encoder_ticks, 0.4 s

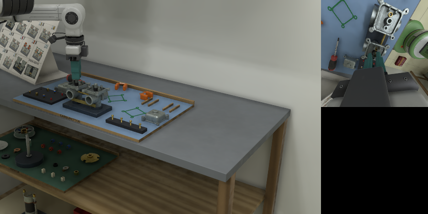R joints -72 74 101 129 -71 -91 3, 625 32 137, 0 0 -100, -87 -49 0, 12. Torso joints 534. Base. Camera -581 -1080 705, 78 48 -39, 53 -85 2
1228,2893,3201,3511,1242,1011,2081,12,534,0,0,2048

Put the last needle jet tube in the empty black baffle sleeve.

1152,2917,3198,3513,1222,1023,2156,18,534,0,0,2048
